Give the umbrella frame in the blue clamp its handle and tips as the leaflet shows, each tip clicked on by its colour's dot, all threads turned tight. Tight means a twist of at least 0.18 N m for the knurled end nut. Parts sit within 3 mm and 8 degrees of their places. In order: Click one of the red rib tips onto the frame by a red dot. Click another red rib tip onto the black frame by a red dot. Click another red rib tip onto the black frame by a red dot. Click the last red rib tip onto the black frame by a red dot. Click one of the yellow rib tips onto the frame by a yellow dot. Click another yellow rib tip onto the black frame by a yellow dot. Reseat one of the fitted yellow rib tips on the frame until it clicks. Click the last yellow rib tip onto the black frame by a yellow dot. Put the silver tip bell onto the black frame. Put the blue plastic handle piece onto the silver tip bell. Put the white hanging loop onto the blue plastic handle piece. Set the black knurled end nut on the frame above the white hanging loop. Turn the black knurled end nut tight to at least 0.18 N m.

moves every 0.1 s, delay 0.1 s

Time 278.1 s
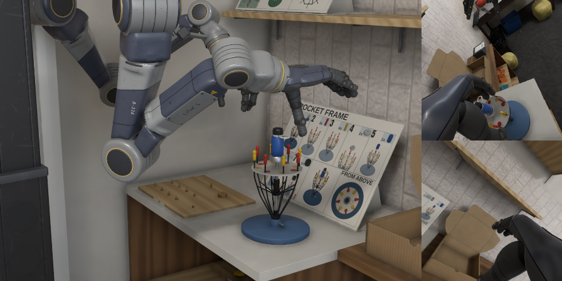C514 R550560531551582527572443539096t515488623i521606624m504606625r487607622l472604602e456581534 L510570606500600500428500570062t515492624i524414625m507415625r490460565l479461559e433563641

Lr500500501
hold
hold
hold
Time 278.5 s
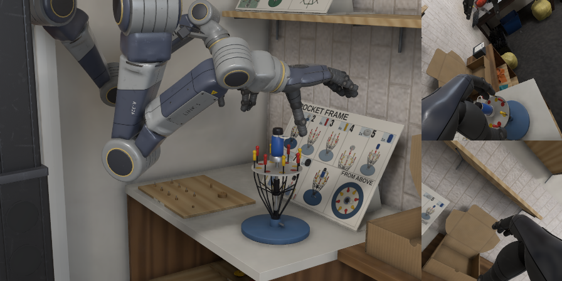C514 R549559531551582527572442539096t515488623i521606624m504606625r487607622l472604602e456581534 L510570606500600500428500570062t515492624i524414625m507415625r490460566l479461559e433563641

hold
hold
hold
hold
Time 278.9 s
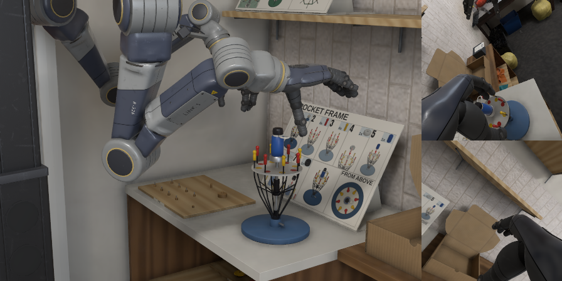C514 R550559531551582527572442539096t515488623i521606624m504606625r487607622l472604602e456581534 L510570606500600500428500570062t515492624i524414625m507415625r490460566l479461559e433563641

done
